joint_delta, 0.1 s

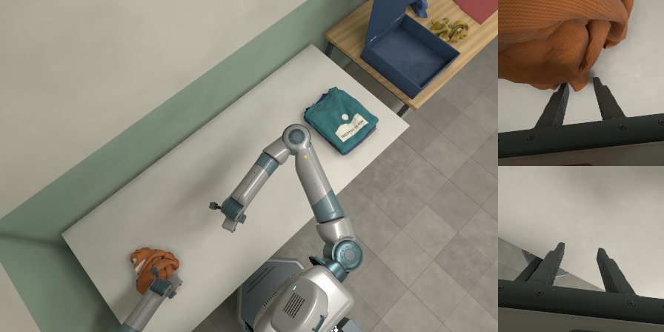R joints 101 26 -102 127 94 -79 78, 445 -65 1061, 0 0 -100, 37 -93 0, 62. L joints 83 59 -123 120 65 -60 69, 445 344 826, 0 0 -100, 1 -100 0, 46. Torso joints 800. Base. Camera 220 53 2425, 26 -23 -94, -67 -74 -1

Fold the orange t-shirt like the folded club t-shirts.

L495498500489501507492500 B500500500
